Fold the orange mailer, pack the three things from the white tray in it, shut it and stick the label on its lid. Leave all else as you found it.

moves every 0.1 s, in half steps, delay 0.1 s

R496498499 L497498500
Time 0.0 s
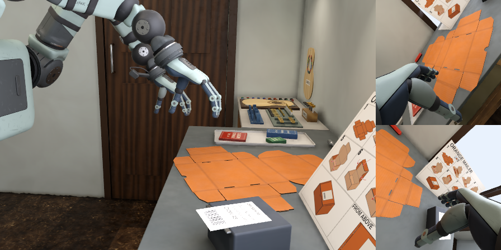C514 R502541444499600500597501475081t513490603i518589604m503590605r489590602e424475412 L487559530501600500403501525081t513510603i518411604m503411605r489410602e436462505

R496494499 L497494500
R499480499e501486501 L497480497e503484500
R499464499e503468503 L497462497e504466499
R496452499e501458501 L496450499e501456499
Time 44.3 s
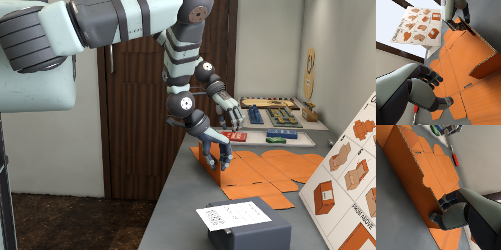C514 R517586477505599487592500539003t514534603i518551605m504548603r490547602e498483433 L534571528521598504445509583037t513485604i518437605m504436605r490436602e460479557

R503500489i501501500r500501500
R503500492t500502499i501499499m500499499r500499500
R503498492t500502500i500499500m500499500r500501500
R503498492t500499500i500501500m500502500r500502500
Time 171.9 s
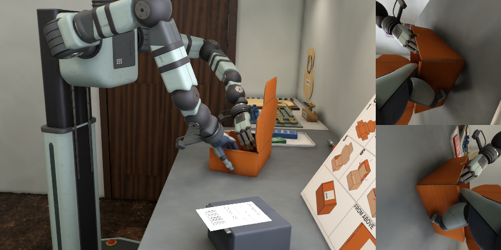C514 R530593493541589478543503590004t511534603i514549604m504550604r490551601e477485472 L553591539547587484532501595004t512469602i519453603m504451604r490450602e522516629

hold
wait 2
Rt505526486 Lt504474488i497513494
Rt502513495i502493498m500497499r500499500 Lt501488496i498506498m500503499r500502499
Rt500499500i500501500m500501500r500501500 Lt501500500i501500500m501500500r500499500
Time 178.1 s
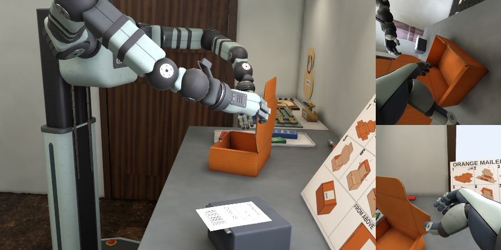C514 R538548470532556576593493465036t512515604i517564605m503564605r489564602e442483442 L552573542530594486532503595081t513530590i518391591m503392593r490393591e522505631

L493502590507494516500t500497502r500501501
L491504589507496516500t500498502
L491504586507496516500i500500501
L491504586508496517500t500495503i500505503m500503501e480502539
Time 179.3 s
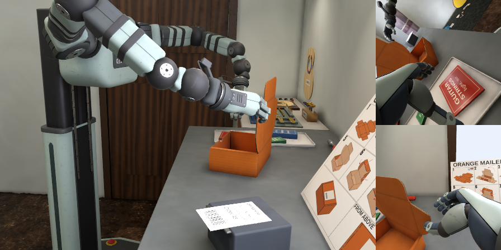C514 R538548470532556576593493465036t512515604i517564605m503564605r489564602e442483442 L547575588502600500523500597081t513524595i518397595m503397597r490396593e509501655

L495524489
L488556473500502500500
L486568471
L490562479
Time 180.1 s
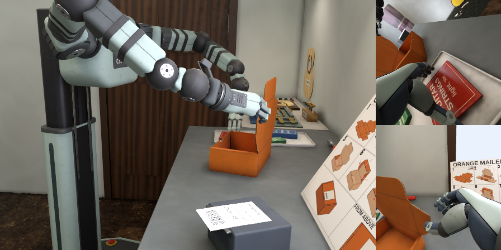C514 R538548470532556576593493465036t512515604i517564605m503564605r489564602e442483442 L545594582501600500523500597081t513525594i518397595m503397596r490396593e514509648

L499504501m500500501
hold
Li500501500m500499500
Lt500497503i500503502m500501501
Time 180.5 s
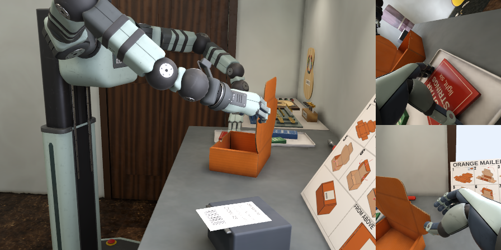C514 R538548470532556576593493465036t512515604i517564605m503564605r489564602e442483442 L545595582502600499523501597081t513525594i518398596m504395595r490396593e514510648

L497500503t500493504i500506503m500503501r500504503
Lt500492504r500505504
Lt500492504i500505503m500504502r500505504
Li500504502
Lr500502501
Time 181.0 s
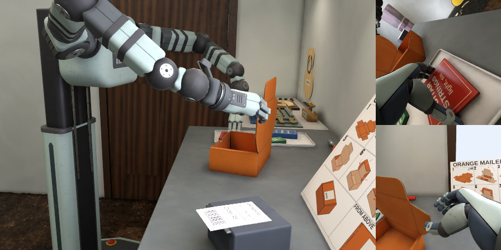C514 R538548470532556576593493465036t512515604i517564605m503564605r489564602e442483442 L545595582502600499523500597081t513521597i518401598m504397596r490401597e514509648

Lt500495503i500504502m500503502r500502501
Lt500494503i500505502m500504502r500503501
L499498501500500500500t500493503i500505503r500503502
L499492501i500505503m500505503
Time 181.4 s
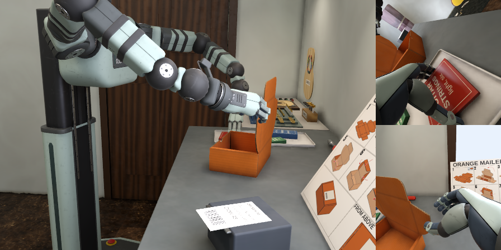C514 R538548470532556576593493465036t512515604i517564605m503564605r489564602e442483442 L545594582502600499523500597081t513519598i518403599m504399598r490403598e514509648

L499484501t500493502i500504502r500502501
L499470501t500494502i500504502m500503502r500502501
L499456499t500495502i500505502m500503501r500503501
L499444499t500495502i500506502r500503502
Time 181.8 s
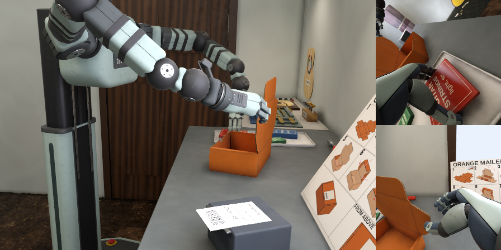C514 R539548470532556576594493465036t512515604i517564605m503564605r489564602e442483442 L545590582502600499523500597081t513515600i518405600m504403600r490405600e513508649

L499434501501500501500t500494502i500506502m500502501r500502501
L499448501m500502501
Lt500493502i500506502r500503501
L499496499t499494502i500506503m500502501
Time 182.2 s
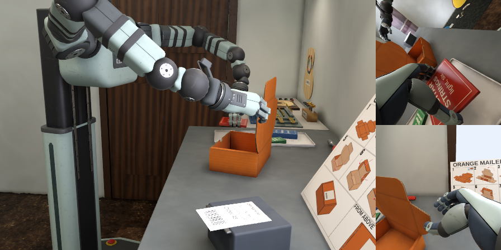C514 R538548470532556576593493465036t512515604i517564605m503564605r489564602e442483442 L545579582501600500523500597081t513514601i518406601m504405601r490406600e512502651

hold
hold
hold
L498478460499502499500
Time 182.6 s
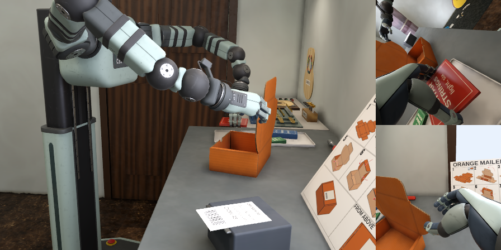C514 R538548470532556576594493465036t512515604i517564605m503564605r489564602e442483442 L545579582501600500523500597081t513514601i518406601m504406602r490406601e512502651

L499460421499504499500
L497456402500506500500e538492438
L496464401500506500500
L495480402500506500500
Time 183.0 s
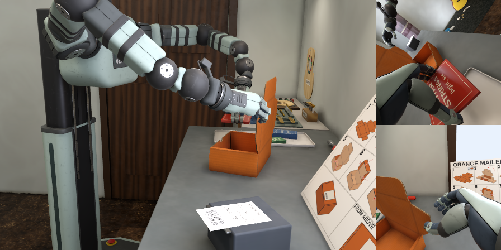C514 R538548470532556576593493465036t512515604i517564605m503564605r489564602e442483442 L545571563501600499527500596081t513514601i518406601m504405602r490406601e519500639

L496490401500508500500
L493500398500508500500
L493508398500508500500
L490508398499508499500e517512403
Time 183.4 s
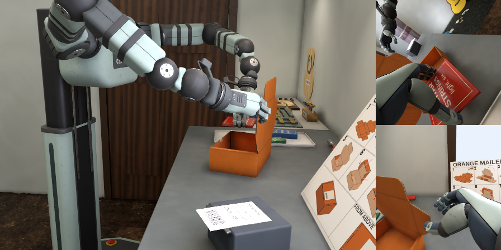C514 R538548470532556576593493465036t512515604i517564605m503564605r489564602e442483442 L544570543501600500532500595081t513514601i518406601m504405602r490406601e524499625

L490504398499508499500e507512398
L489496399499510499500e502508395
L487490406499510499500
L491492445
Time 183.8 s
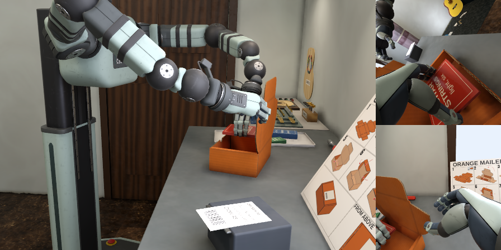C514 R538548470532556576593493465036t512515604i517564605m503564605r489564602e442483442 L543571520501600499539500592081t513514601i518406601m504405602r490406601e526501603

L496496484500502500500
hold
hold
hold
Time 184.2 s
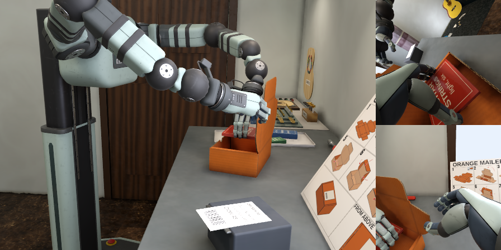C514 R538548470532556576593493465036t512515604i517564605m503564605r489564602e442482442 L542570515501600500540500591081t513514601i518406601m504405602r490406601e525500595

hold
L499544501t499495501i499506502m500502501r500503501
L500588503
L500594506
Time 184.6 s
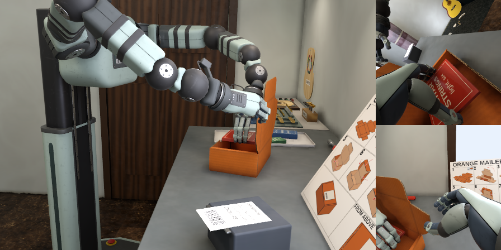C514 R538548470532556576593493465036t512515604i517564605m503564605r489564602e442483442 L542577515501600500541500591081t513514601i518406601m504406602r490406601e525502594

L500576506
L499558504
L497540503t499497501i500505502
L496522501t500499500i500502500m500501500r500501500
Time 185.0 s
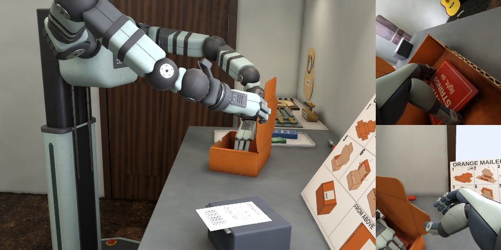C514 R538548470532556576593493465036t512515604i517564605m503564605r489564602e442483442 L543593515501600499541500591081t513514601i517406601m504405602r490406601e523513590

Lt500501500i500499500m500499500r500499500
Lr500499499
Lt500501500i500499500m500499500r500499499
L497506506t499501499i500500499m500498499r500499499
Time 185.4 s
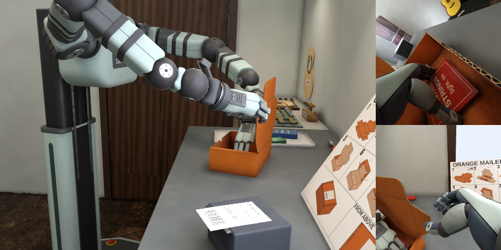C514 R538548470532556576593493465036t512515604i517564605m503564605r489564602e442483442 L543594515501600498541501591081t513516601i517404601m504405601r489405600e523514590

Lt500503498i500497497m500496498r500497498
Lt501505497i500495496m500494497r500496498
Lt499505497i500496497m500494497
Lt499504497i500498499m500495497r500498499
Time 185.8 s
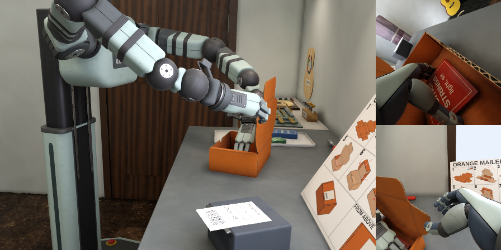C514 R538548470532556576594493465036t512515604i517564605m503564605r489564602e442483442 L543594515501600499541500591081t513520598i518400597m504400598r489401598e523514590

Lt498502497
L499500504500502500500t500501498
Lt500502499m500499500r500498498
Lt502500501i500502501m500499500
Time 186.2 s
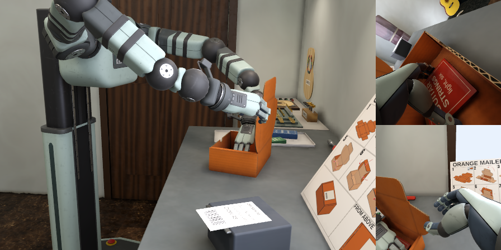C514 R538548470532556576593493465036t512515604i517564605m503564605r489564602e442483442 L543595516501600499541500591081t512520597i518399597m504397596r489400597e523514590

Lt501497503i500504502m500501501
Lt501491504i500506502m500502501
Lt501490504i500505502m500503501
L497482503t501493503
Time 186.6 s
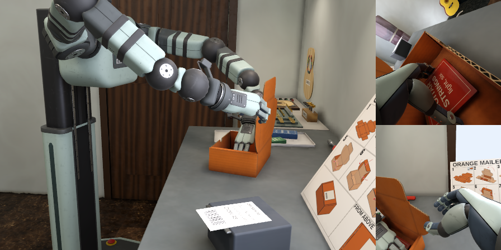C514 R538548470532556576593493465036t512515604i517564605m503564605r489564602e442483442 L543595516501600499541500591081t512519598i517403598m504398597r489399595e523514590

L499452501e504480507
L500422503t500497502i500503502r500505503
L499408504t500508496i500495498m500500501r501500500
L507416524499498499500t500505498i500498500m500501502r500502502
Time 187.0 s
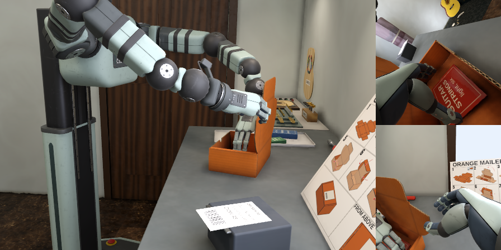C514 R538548470532556576593493465036t512515604i517564605m503564605r489564602e442482442 L543583516501600499541500591081t513513601i517405600m504399597r489401597e524509592

L519440560499498496500t500501500i500502502m500504504r500504503
L531464590499498496500t500493504i500508505m500508505r500509505
R500498503500500500500 L536484601497498494500t500491505i500510506m500511506r500511505e500492581
R500498503 L536494604497496494500t500491504i500511504m500512504r500512503e499498582
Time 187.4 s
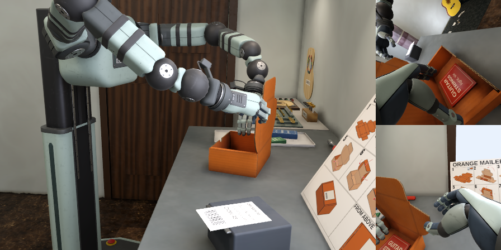C514 R538548470532556576594493465036t512515604i517564605m503564605r489564602e442482442 L548571529505600498540500592081t513514601i517407602m504404602r490406600e526499605

L538498602499496493500t500492502i500512502m500511502r500511501e496498576
L541500600497496491500t500491501i500511501m500510501r500511500
L545502598496496490500t500492500m500506500r500504500
L554500593496496490500t500496500i500501499m500506500r500504500
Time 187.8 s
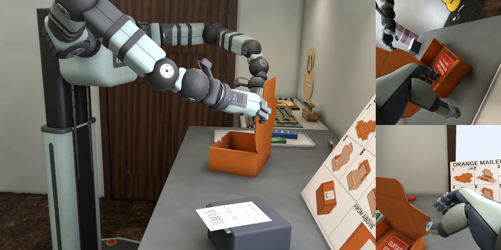C514 R538548470532556576593493465036t512515604i517564605m503564605r489564602e442482442 L557571551511599496537500593071t513503605i517422606m504418605r490420602e525499623

L559502590497496489500t500497500i500501499m500505500
L565500585496494484500t500497500m500501500
L566500580495492486500t500491500i500504500m500502500
L569502578495494486500t500499500i500501500e500514511
